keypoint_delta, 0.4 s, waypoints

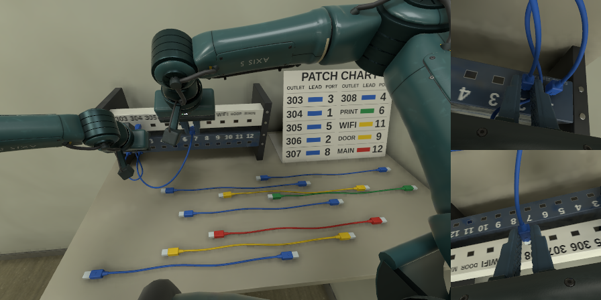R -82 246 393, -5 85 52, -100 0 -9, 13. L -259 351 444, -7 75 65, -99 -1 -10, 13. Base. Head -17 39. Camera 446, 0 63 78, 100 0 0

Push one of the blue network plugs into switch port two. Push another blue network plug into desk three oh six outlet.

R500502504493500499505500500 L499502494508497506495496504 B501500499
